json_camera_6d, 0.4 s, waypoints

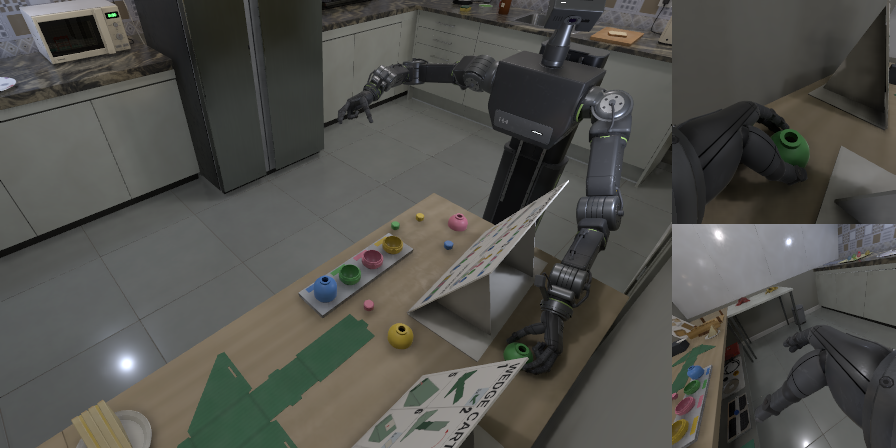R 66 -344 1281, -3 95 -30, -100 -2 2, 81, tips 13 -11 103, 20 89 104, 5 90 105, -8 34 56, -18 33 50. L 412 291 864, -74 59 31, -19 -64 75, 55, tips 13 -4 105, 20 -71 106, 6 -72 106, -8 -33 56, -18 -33 50. Base. Camera 796, 0 -76 -65
{"right": {"position": [0.066, -0.344, 1.281], "rotation": [-0.013, -0.302, -0.953, -1.000, -0.023, 0.021], "gripper": 0.081, "thumb": [0.013, -0.011, 0.103], "index": [0.020, 0.089, 0.104], "middle": [0.005, 0.090, 0.105], "ring": [-0.008, 0.034, 0.056], "little": [-0.018, 0.033, 0.050]}, "left": {"position": [0.412, 0.291, 0.864], "rotation": [-0.644, -0.493, -0.585, -0.193, -0.635, 0.748], "gripper": 0.055, "thumb": [0.013, -0.004, 0.105], "index": [0.020, -0.071, 0.106], "middle": [0.006, -0.072, 0.106], "ring": [-0.008, -0.033, 0.056], "little": [-0.018, -0.033, 0.050]}, "base": [0.000, 0.000, 0.000]}

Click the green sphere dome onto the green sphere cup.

{"right": {"position": [0.065, -0.344, 1.281], "rotation": [-0.013, -0.302, -0.953, -1.000, -0.023, 0.021], "gripper": 0.081, "thumb": [0.013, -0.010, 0.103], "index": [0.020, 0.089, 0.104], "middle": [0.005, 0.090, 0.105], "ring": [-0.008, 0.034, 0.056], "little": [-0.018, 0.033, 0.051]}, "left": {"position": [0.411, 0.280, 0.853], "rotation": [-0.642, -0.493, -0.587, -0.194, -0.636, 0.746], "gripper": 0.037, "thumb": [0.013, -0.021, 0.104], "index": [0.019, -0.065, 0.106], "middle": [0.005, -0.065, 0.105], "ring": [-0.008, -0.033, 0.053], "little": [-0.017, -0.033, 0.048]}, "base": [0.000, 0.000, 0.000]}
